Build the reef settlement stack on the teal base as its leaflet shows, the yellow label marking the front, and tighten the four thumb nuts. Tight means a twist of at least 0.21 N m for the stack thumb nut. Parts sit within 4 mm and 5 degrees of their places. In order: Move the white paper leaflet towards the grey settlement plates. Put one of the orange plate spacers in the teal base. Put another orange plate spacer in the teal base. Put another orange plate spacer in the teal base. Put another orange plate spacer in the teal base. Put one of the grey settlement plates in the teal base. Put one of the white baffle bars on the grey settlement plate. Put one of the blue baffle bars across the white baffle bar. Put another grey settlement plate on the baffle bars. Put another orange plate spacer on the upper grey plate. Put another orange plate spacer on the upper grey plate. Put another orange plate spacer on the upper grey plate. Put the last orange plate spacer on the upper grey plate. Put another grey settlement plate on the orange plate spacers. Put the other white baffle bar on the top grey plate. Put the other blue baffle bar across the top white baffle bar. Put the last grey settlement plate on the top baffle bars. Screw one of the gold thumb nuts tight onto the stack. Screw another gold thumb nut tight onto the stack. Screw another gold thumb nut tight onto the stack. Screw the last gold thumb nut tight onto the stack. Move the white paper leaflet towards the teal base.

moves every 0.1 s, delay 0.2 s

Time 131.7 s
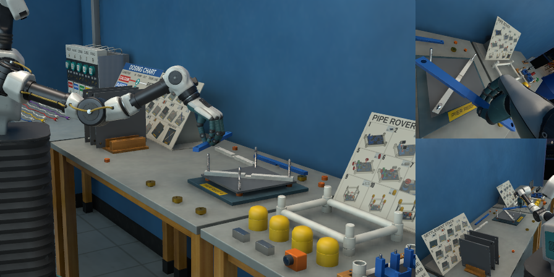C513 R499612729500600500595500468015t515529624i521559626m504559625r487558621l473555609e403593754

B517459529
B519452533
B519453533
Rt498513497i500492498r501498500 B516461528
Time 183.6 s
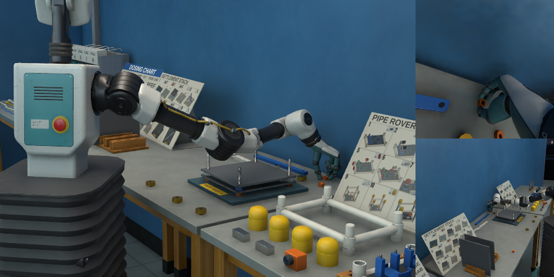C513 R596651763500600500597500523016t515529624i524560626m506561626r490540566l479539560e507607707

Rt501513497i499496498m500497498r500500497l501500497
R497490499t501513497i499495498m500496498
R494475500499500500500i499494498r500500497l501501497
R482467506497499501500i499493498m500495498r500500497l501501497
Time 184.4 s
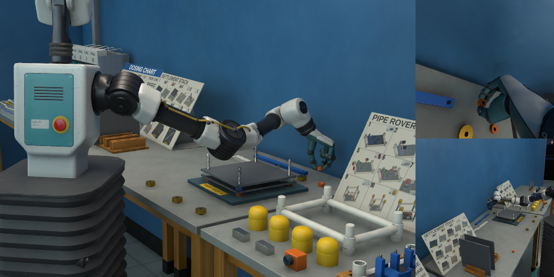C513 R586641767498600494597504526013t515531624i524559626m507560625r490540561l479540554e507607707

R446480535497488502500
R448479537500487501500
R449479537501487501500r500501498l500501499
R447479535502488502500
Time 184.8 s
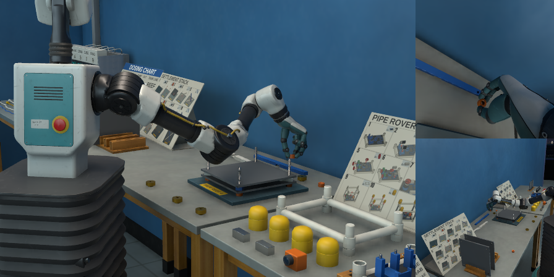C513 R564634780497599486592509539013t515531624i524559626m507560625r490541558l479540552e501612715

R446478533502488502500
R445477531503488501500r499501499l500501499
R445478530504488500500
R445479529505488500500
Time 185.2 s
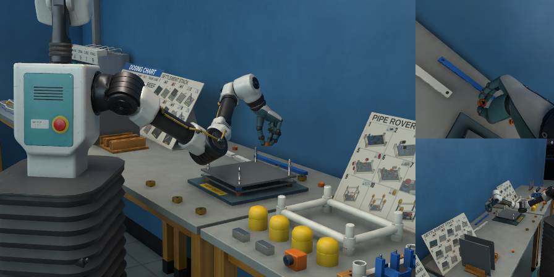C513 R543626795497599488583509554013t515531624i524559626m507560625r490542556l478541552e491616726

R445480529506487499500
R450481526506488499500
R457484521506491500500
R470488513504494501500
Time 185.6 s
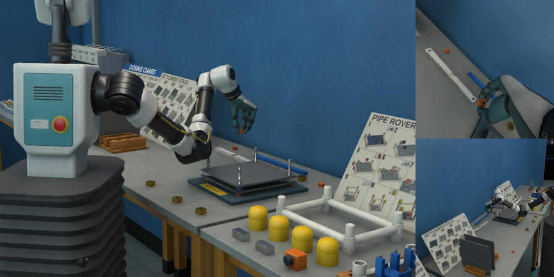C513 R521618807500600495573503569013t515531624i524559626m507560625r490543556l478542551e478619736

R486494505
R496498501501499500500
R499499499
hold
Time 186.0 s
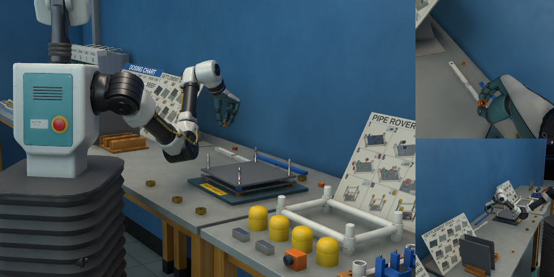C513 R511614812500600500568500574013t515531624i524559626m507560625r490543556l478542551e473620740

B500500499
B498498491
B493495477
B488491461
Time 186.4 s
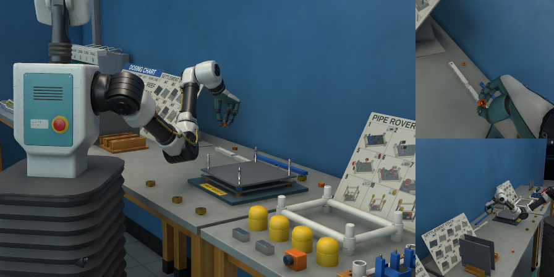C513 R512615812500600500568500574013t515531624i524559626m507560625r490543556l478542551e474620738

R501497496 B485488447
B482487437
B480486431
B479486430
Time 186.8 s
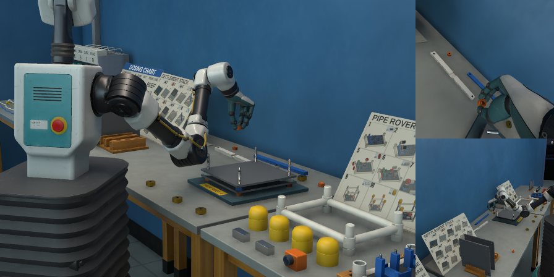C513 R531614789500600500576500564013t515531624i524559626m507560625r490543556l478542551e485620718

B480486433
B483488441
Rt502511497 B487490453
B491493468
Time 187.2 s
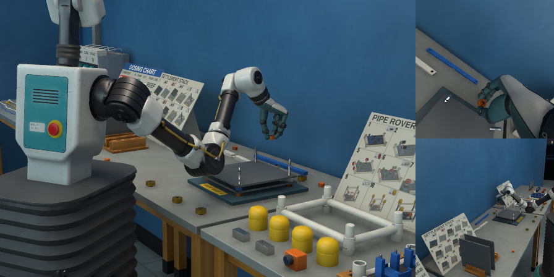C513 R551614754500600500587500550013t515531624i524559626m507560625r490543556l478542551e493620697

B496497484
hold
hold
hold
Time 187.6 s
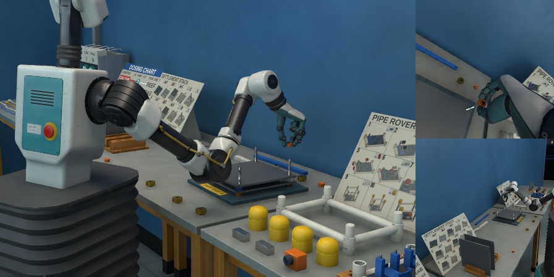C513 R561614732500600501591500541013t516531624i524559626m507559625r490543556l478542551e497620682

hold
hold
hold
hold
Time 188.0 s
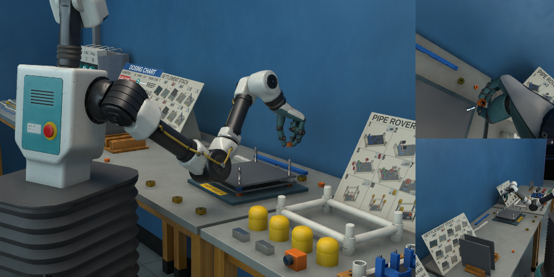C513 R561615733500600500591500541013t516531624i524559626m507559625r490543556l478542551e497620682

R499500498497500502500
R500502496496499503500
R501507497499499501500
R501511500502500498500
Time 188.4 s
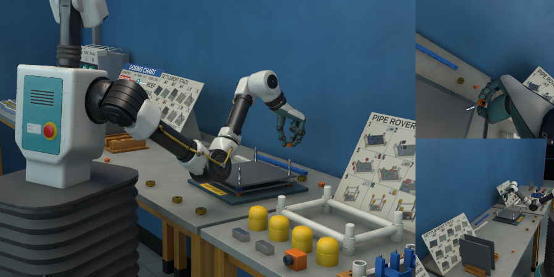C513 R561615733498600498591502541013t516531624i524559626m507559625r490543556l478542551e497619682

R500508501503501497500
hold
hold
hold
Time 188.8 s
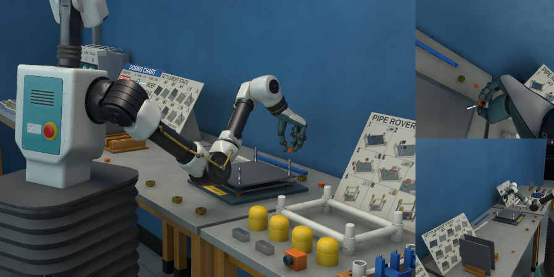C513 R561619733500600499591501541013t516531624i524559626m507559625r490543556l478542551e496622680

R499507499
R499515498
R499517498m499496499
R499512499
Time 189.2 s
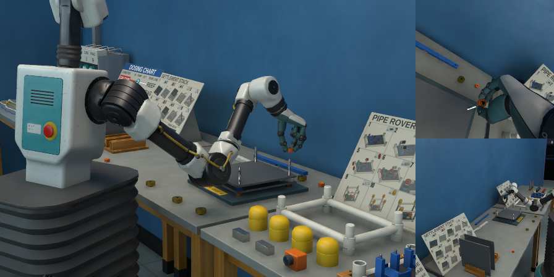C513 R561621733500600500591500541013t516531624i524559626m507559625r490543556l478542551e495623678

R499514500
R498519500
R499528499
R499530499t500509498i499495499m500497499
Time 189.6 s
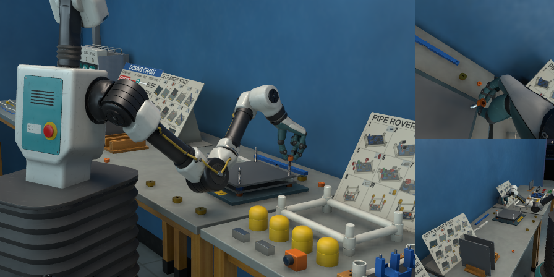C513 R562626732500600500591500541013t516531624i524559626m506559625r490543556l478542551e494625676

R499521499t500503499i499498499m500499499
R499507500t500499500i500501500m500501500
Rt500497500i500503500m500503500
Rt500495500i500505500m500505500
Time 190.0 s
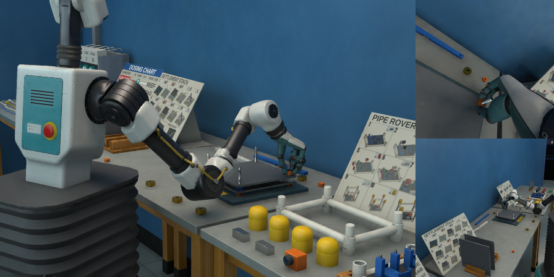C513 R562638732500600500591500541014t516530624i524559626m506560625r490543556l478542551e491630672

Rt499491500i500512500m500510500r500500503l500499504
Ri499509499m500508500r500499504l500499503
Rt499493500r500498507l501498506
Rt499495500i500501500r500499504l501499503
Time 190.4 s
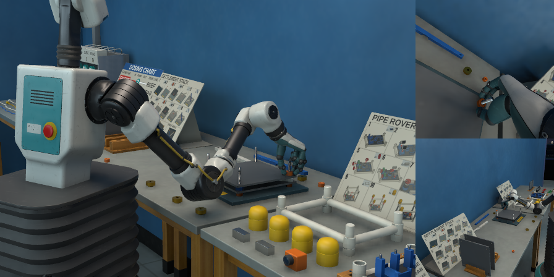C513 R562638732500600500591500541028t516524624i524568626m506567625r490542557l478541553e491630672

R498485499t499497500r500500504l500500503
R499469500t499496500i500502500m500502500r500500502l500500502
R505453502499499500500t500501500r500500502
R513449504498498501500t500503500r500500502
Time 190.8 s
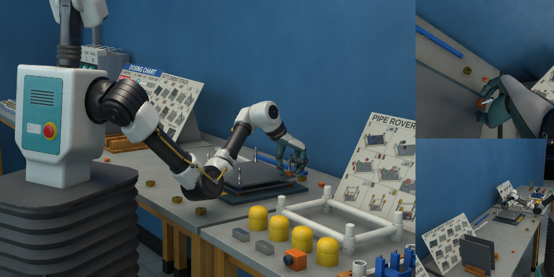C513 R561635732500600500591500541037t515519624i524571625m506570625r490541563l478540557e493628674

R526466509497496502500l501500501
R539492514496493503500r500499501
R544517516497491502500r500499501
R543533517499490500500
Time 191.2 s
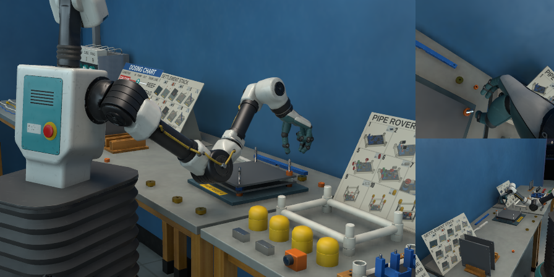C513 R569620735498600497590503544037t515521624i524573625m506572625r490541565l479539559e500614683

R535542516502491499500
R527539513505493497500
R518529509506495496500
R508514504
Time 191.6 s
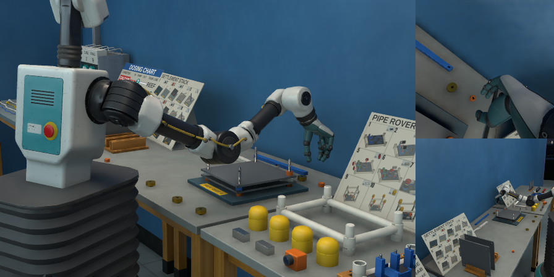C513 R584631741496600495584506555036t515521624i524573625m506572625r490540566l479540559e503606687

hold
hold
hold
R498511500500500499500
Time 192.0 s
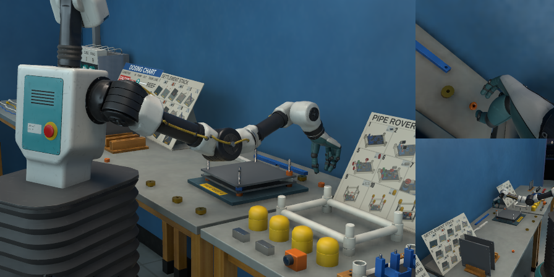C513 R590639744499600500581501558036t515521624i524573625m506572625r490540566l479540559e504605687

R498523500
R498530500
R499525500
R498515499
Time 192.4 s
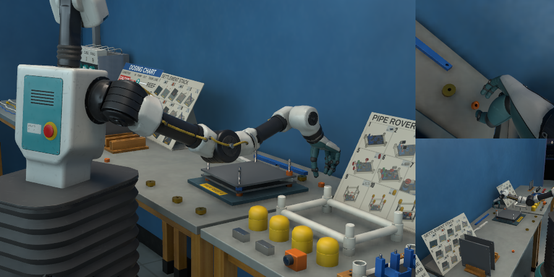C513 R590646744500600500581500559036t515521624i524573625m506572625r490540566l479540559e503607687

R498504499
hold
hold
Rt500504500i500496500m500495500
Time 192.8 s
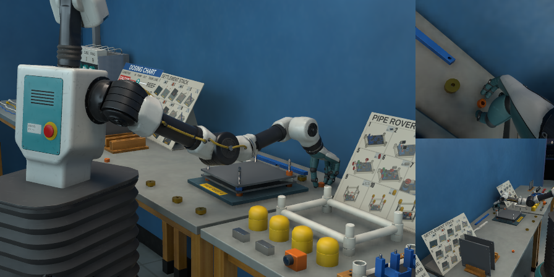C513 R590651744500600500581500558036t515521624i524573625m506572625r490540566l479540559e502608687

hold
Rt500505500i500496500m500495500
Rt500505500i500496500m500495500
Rt500505500i500496500m501495500
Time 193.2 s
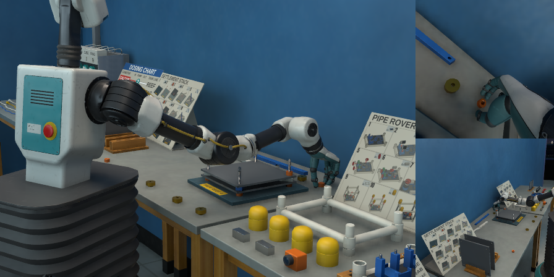C513 R590651744500600500581500558032t515522624i524570625m506568625r490540566l479540559e503608687

Rt500506500i500496500m501495500
Rt500506500i500496500m500495500
Rt500507499i500496500m500495500
Rt500507499i500496500m500495500
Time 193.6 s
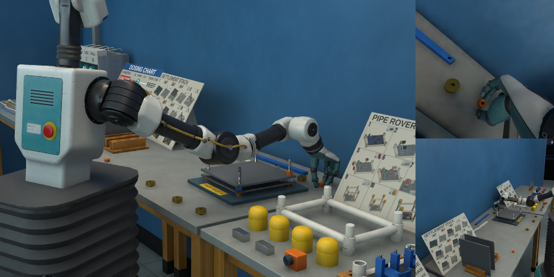C513 R590651744500600500581500558023t515525625i524564625m507562625r490540566l479540559e503608687

Rt500507499i500496500m500495500
Rt500501500i500496500m500499500
Ri500495500
Rt500505499i500499500m500497499
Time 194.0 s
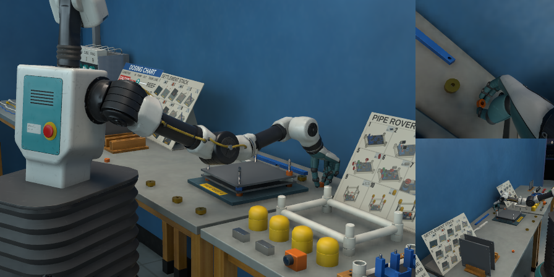C513 R590651744500600500581500558015t515528625i524560625m507557626r490540566l479540559e503608687

Rt501509498i499499499m500495498r500500498l500500499
Rt501514496i499497498m499493497r500500497l500500497
Rt501514496i499496498
R498497499i499495498r500500497
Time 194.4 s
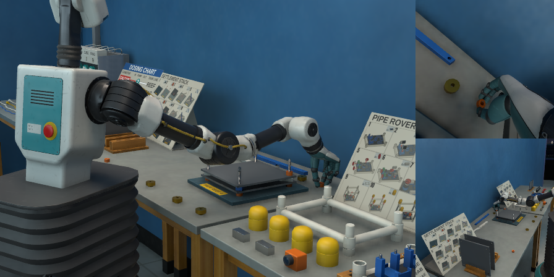C513 R590651744500600500581500558014t515528625i524559625m507557626r490540565l479540559e503608687

R498485500r500500497l501501498
R495471502l501501498
R481463511498499501500r500500497l501501498
R465466521495499503500l500500498
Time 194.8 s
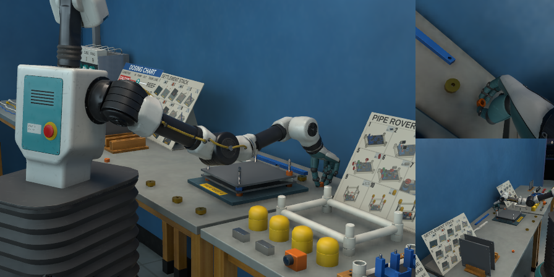C513 R590650744500600499581500558013t515530624i524559625m506556625r490540562l479540556e503608687

R455469528494499503500t500512497r500501497l500500498
R452470530495499502500
R451471529497498501500r500501498l500501498
R451471528
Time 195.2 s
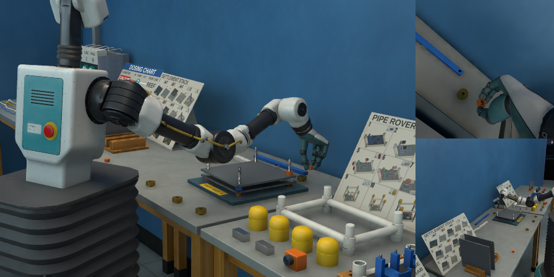C513 R576635752497600494580506559013t515530624i524559625m506556625r490540558l479541553e496608695

R451471527500499500500
R450471526502499500500r500501499
R449472526504499499500
R451477524505499498500
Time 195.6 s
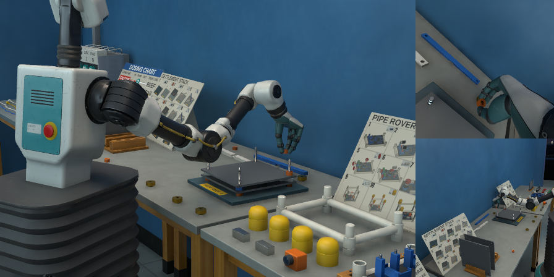C513 R559626762497600492579507560013t515530624i524559625m506556625r490541557l478541551e489609701

R461490518504499498500r500502499
R474502511503499499500
R487505505
R495501502
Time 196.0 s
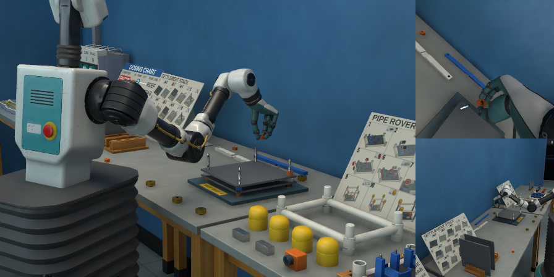C513 R541617772500600498579501562013t515530624i524559625m506556625r490542556l478542551e477612708

hold
hold
hold
R499505499
R499512499
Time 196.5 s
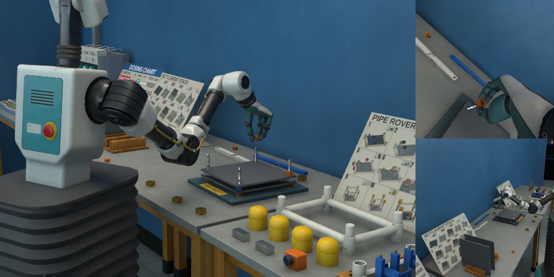C513 R538619774500600500578500562013t515530624i524559625m506556625r490543556l478542551e474613709

R499514499
R499511500
R499515499
R499520499t500510497i499493498
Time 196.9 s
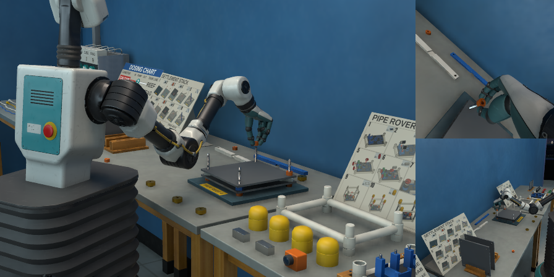C513 R538625774500600500578500562011t515531624i524560625m506555625r490543556l478542551e473616707

R498528500
R499529500t500507498i499494498m500497498
R498520500t500503499i499498499m500499499
R498508499t501500500i500501500m500501500
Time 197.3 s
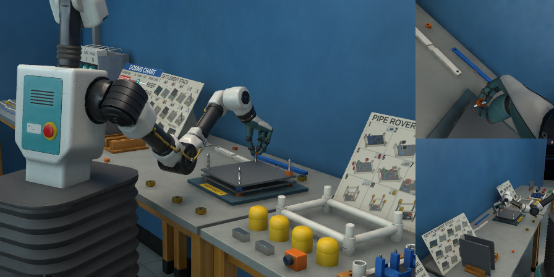C513 R538633774500600500578500562011t514531624i524560625m506555625r490543556l478542551e472619705

Rt501498500i500504500m500503500
Rt501496500i500505500m500505500
R499498500t500491500i500509500m500514500r500498504l500500503
Rt500494500i499507500m500514500l500499503
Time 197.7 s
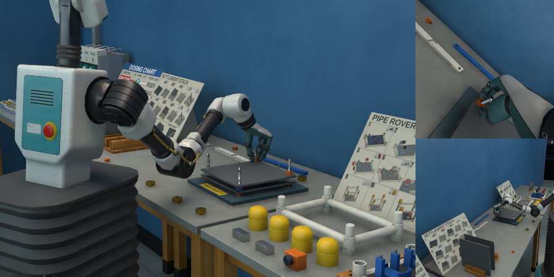C513 R538638774500600500578500562016t515529624i524563625m506558625r490543556l478542551e471622703

Rt500498500m501508500r500498507l501498506
Ri500501500r500500504
Rr500500504l500500503
R499498499l500500502
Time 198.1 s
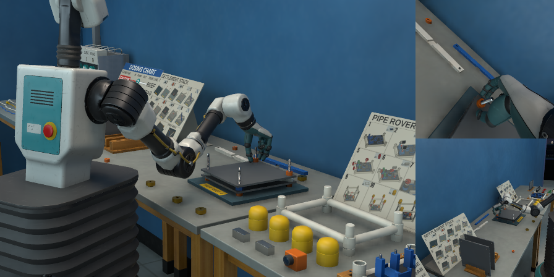C513 R538638774500600500578500562032t515523624i524570625m506571625r490541562l479540557e471622703

Rr499500502
R499498499
Rr500499501l500500501
Rr500499501
hold
R499490500r500500501
R499476500
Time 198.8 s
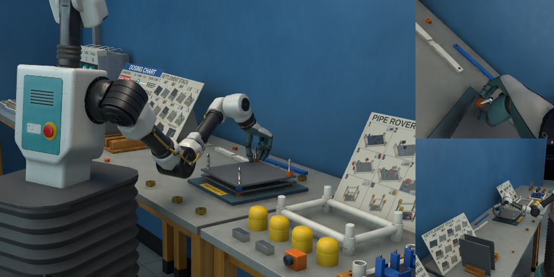C513 R538638773500600500578500562031t515524624i524570625m507570625r490540565l478540559e472622703

R498459498t500498500i500502500m500502500
R496448494498499501500
R490456481496496503500t500498500l501499500
R483477464493493504500
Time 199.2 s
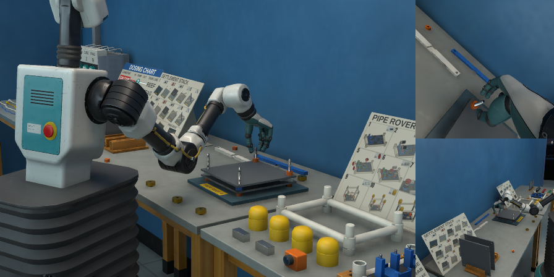C513 R538627773500600500578500562033t515523624i524571625m507571625r490540566l478540559e473619705

R481499456493492504500
R483510462495494504500
R489511475497496503500
R494506488498498502500
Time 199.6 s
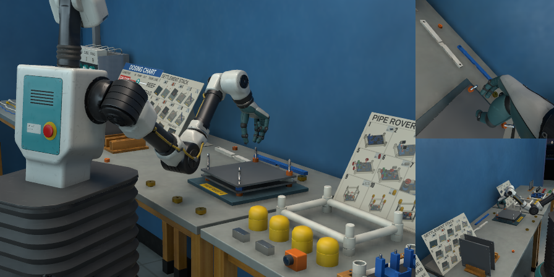C513 R531620758495600491572509569035t515522624i524572625m507572625r490540566l479539559e475621702

hold
hold
hold
B501501501
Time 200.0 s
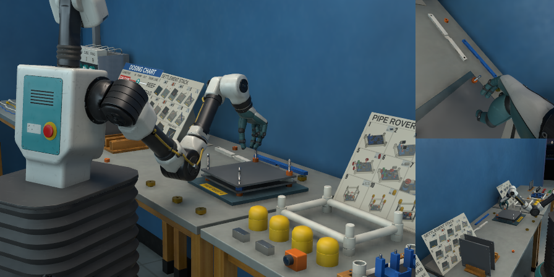C513 R530622755494599490570512570035t515522624i524572625m507572625r490540566l479539559e475623700

B505506510
B514516526
B523528543
B530537556
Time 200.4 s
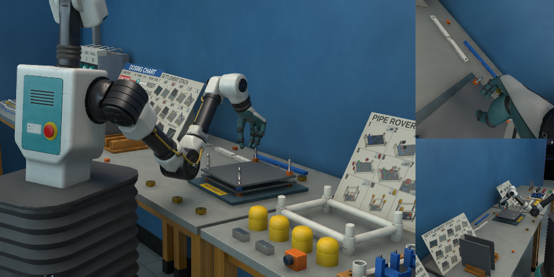C513 R526622761494599490568512572035t515522624i524572625m507572625r490540566l479539559e472623707

B533541563
B533541562
B530536555
B523527543
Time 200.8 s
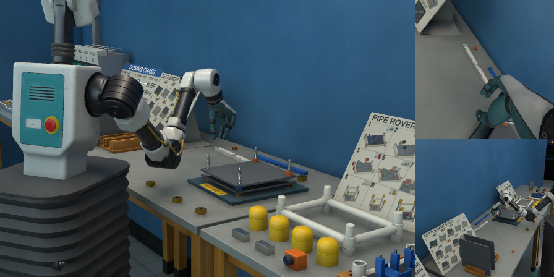C513 R502622799496599488556512582035t515522624i524572625m507572625r490540566l479539559e460623731

B513516525
B506507512
B508506513
B518511525
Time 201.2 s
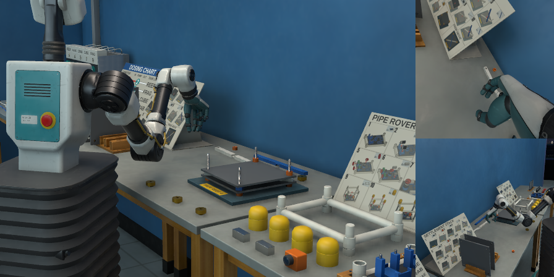C513 R482622822497599488547512587035t515522624i524572625m507572625r490540566l479539559e446623752

B528518539
B535523549
B539526555
B540527556
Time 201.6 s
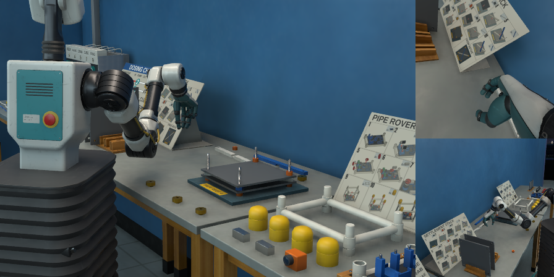C513 R464622843498599488537512592035t515522624i524572625m507572625r490540566l479539559e434623772

B536525552
B530520543
B522514532
B512508517
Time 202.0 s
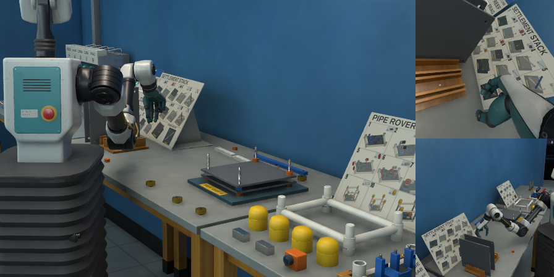C513 R436622870500599487524512596035t515522624i524572625m507572625r490540566l479539559e419623791

hold
hold
hold
hold
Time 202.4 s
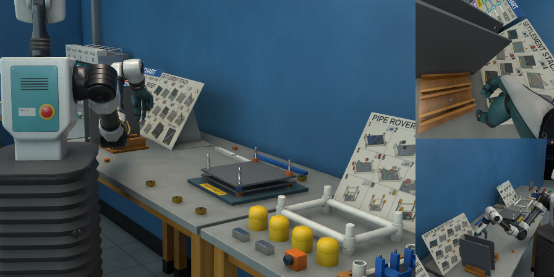C513 R427622876500599488520512597035t515522624i524572625m507572625r490540566l479539559e411623800

hold
hold
hold
hold
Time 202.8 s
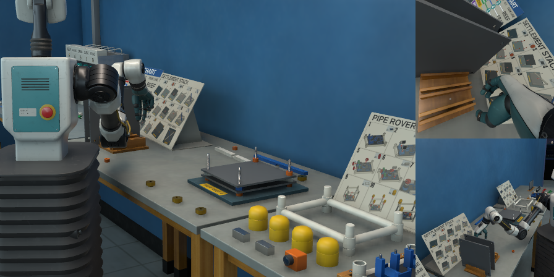C513 R427622876500599488520512597035t515522624i524572625m507572625r490540566l479539559e411623800

hold
hold
R513500493502503499500
R528502486504506497500
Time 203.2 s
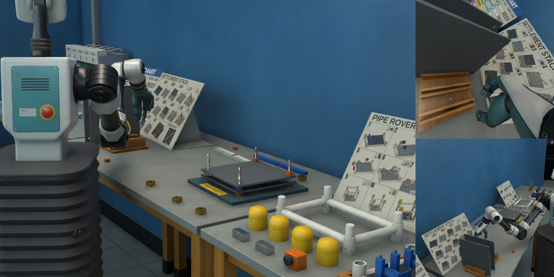C513 R427622876500599488520512597035t515522624i524572625m507572625r490540566l479539559e411623800

R543503477506509496500
R551503473506510496500
R555503469504511495500
R554502469502511495500
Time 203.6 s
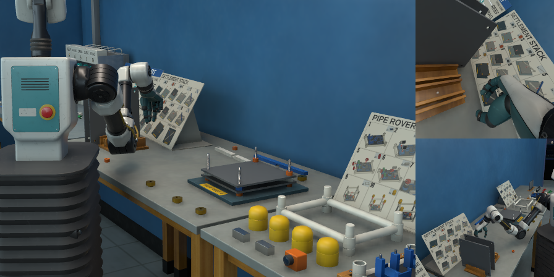C513 R443624869504600495531504595035t515522624i524572625m507572625r490540566l479539559e425630792

R555501471499512495500
R556500476497512495500
R559502484496512496500
R561504491496511498500
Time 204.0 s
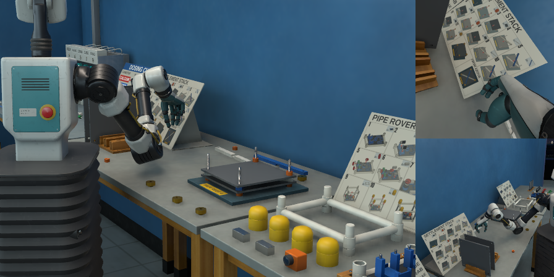C513 R466625857510599493546501589035t515522624i524572625m507572625r490540566l479539559e447630780

R561507500496509501500
R561510506497506503500
R560513512500504505500
R559514515504504506500
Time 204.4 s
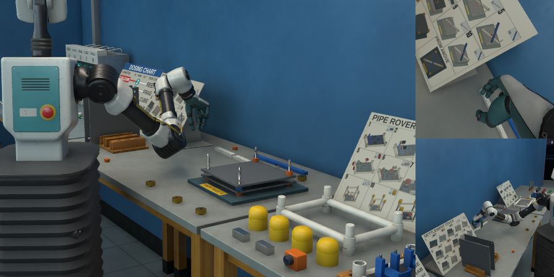C513 R488628856509599487557506582035t515522624i524572625m507572625r490540566l479539559e462623775

R557514518507506505500
R554515521509508504500
R544514522509509501500
R531512520508509498500
